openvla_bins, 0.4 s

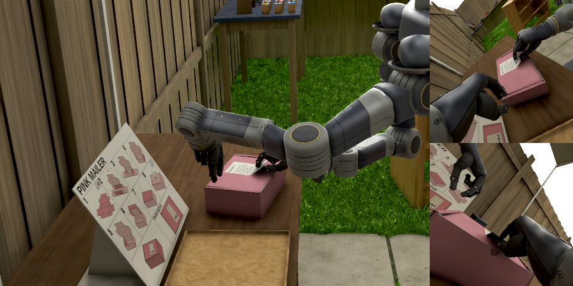R 134 71 1829, -67 49 55, -62 -78 -6, 0, tips 16 48 122, 16 60 124, 7 45 63, -10 43 56, -22 42 51. L 1 83 1693, 9 90 43, -18 44 -88, 15, tips 15 -32 124, 23 -62 125, 7 -62 125, -10 -40 66, -22 -39 59. Base. Camera 1595, -7 -93 -36

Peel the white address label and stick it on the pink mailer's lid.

128 129 129 128 128 128 0 128 128 128 128 128 128 128 128 128 128 128 128 128 128 128 128 128 128 128 128 128 39 128 128 128 128 128 128 128 128 128 128 128 128 128 128 128 128 128 128
